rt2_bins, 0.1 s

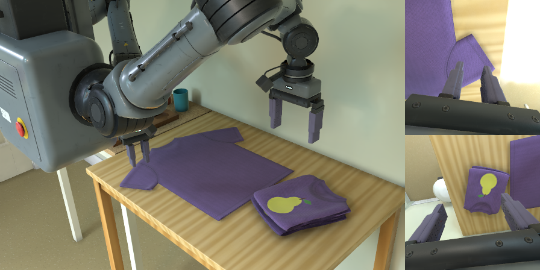R 374 -404 304, 0 0 -100, 0 100 0, 94. L 246 57 90, 0 0 -100, -97 23 0, 32. Base. Camera -356 -935 777, 57 67 -47, 74 -67 -5

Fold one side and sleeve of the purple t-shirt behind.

0 128 128 128 128 128 128 0 124 131 122 129 127 137 168 128 128 128
